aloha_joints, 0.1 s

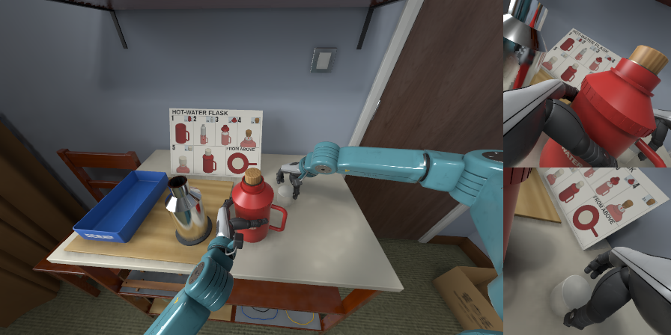R joints 92 65 -95 107 -124 51 -132, 558 -309 66, 0 0 -100, 99 12 0, 77, tips 15 1 124, 22 92 126, 4 92 125. L joints 28 4 -58 109 -28 -49 123, 484 -133 107, 37 -89 -27, -93 -38 -1, 96, tips 17 15 122, 23 -101 125, 6 -100 126. Torso joints 244. Base. Head -20 37. Camera 175 -29 511, 75 -27 -61, -34 -94 0
[0.489, 0.078, -1.011, 1.902, -0.495, -0.857, 2.150, 1.00, 0.017, 0.015, 0.122, 0.023, -0.101, 0.125, 0.006, -0.100, 0.126, 1.602, 1.134, -1.650, 1.867, -2.170, 0.887, -2.305, 0.80, 0.015, 0.001, 0.124, 0.022, 0.092, 0.126, 0.004, 0.092, 0.125, 0.244, 0.000, 0.000, 0.000, -0.345, 0.654]

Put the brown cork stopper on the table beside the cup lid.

[0.490, 0.078, -1.011, 1.895, -0.486, -0.860, 2.150, 0.89, 0.013, -0.001, 0.124, 0.021, -0.071, 0.127, 0.004, -0.085, 0.126, 1.735, 1.155, -1.637, 1.895, -2.035, 0.980, -2.380, 0.81, 0.015, 0.000, 0.124, 0.021, 0.093, 0.126, 0.004, 0.093, 0.125, 0.243, 0.000, 0.000, 0.000, -0.343, 0.654]
